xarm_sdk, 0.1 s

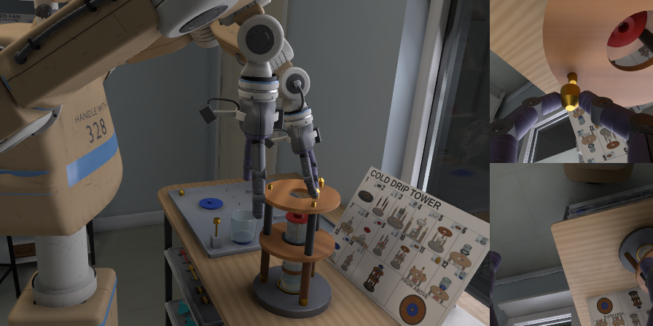R 366 -185 410, 0 0 -100, 0 100 0, 126, tips 0 -74 146, 0 74 147. L 533 38 318, 29 -10 -95, 32 95 0, 12, tips 0 14 145, 0 -15 146. Base. Camera 274 -857 687, 11 94 -33, 99 -10 5
right.set_servo_cartesian([365.8, -185.5, 410.0, 180.0, -0.1, 180.0])
right.set_gripper_position(850)
right.move_thumb(0.0, -74.4, 146.1)
right.move_index(0.0, 73.7, 146.7)
left.set_servo_cartesian([532.5, 38.2, 318.4, -179.9, 17.8, 161.1])
left.set_gripper_position(84)
left.move_thumb(0.0, 13.7, 144.9)
left.move_index(0.0, -15.4, 145.8)
base.move(0.0, 0.0, 0.0)

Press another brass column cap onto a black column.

right.set_servo_cartesian([365.5, -185.2, 410.1, 180.0, -0.1, 180.0])
right.move_index(0.0, 73.6, 146.8)
left.set_servo_cartesian([532.8, 38.4, 318.2, -180.1, 18.0, 160.8])
left.set_gripper_position(0)
left.move_thumb(0.0, -11.5, 131.5)
left.move_index(0.0, 21.5, 123.5)
